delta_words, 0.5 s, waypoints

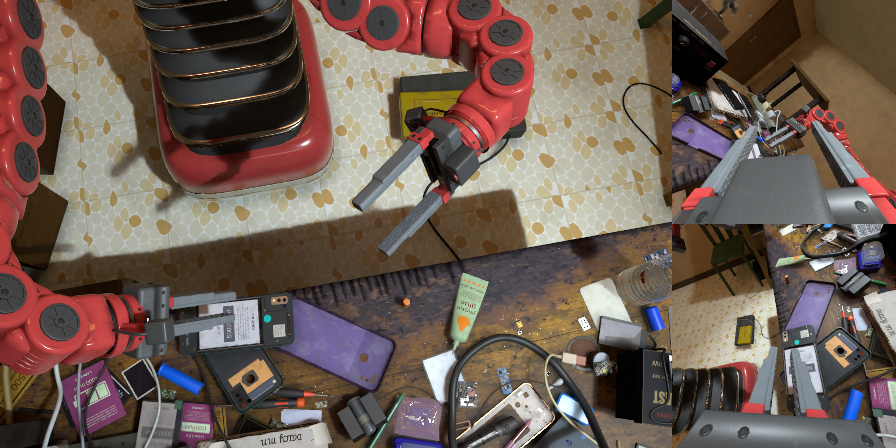R -146 793 86, 64 74 20, -5 31 -95, 18. L 48 679 170, -69 -3 -73, -37 -85 38, 80. Camera 888, 0 97 24, 100 0 0

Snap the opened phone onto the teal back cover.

R left 16 down 41 near 11 tipnear 22 ccw 10 tipleft 11 open 62 L right 0
